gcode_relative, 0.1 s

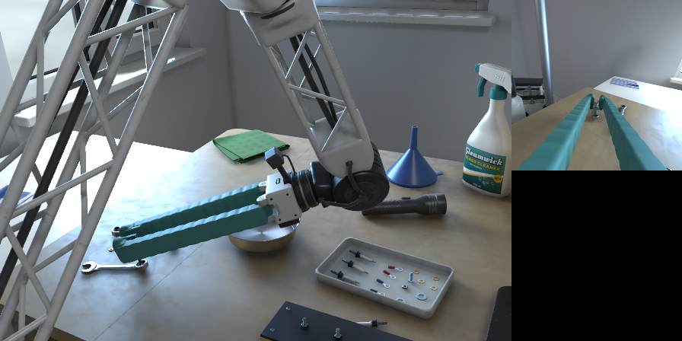R 311 420 59, -90 31 -30, 33 94 0, 16. Camera 335 -423 569, 22 88 -43, 96 -27 -6

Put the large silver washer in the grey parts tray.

G91 G1 X18.4 Y-10.0 Z6.0 A0.4 B-0.2 C-1.3 S14.6
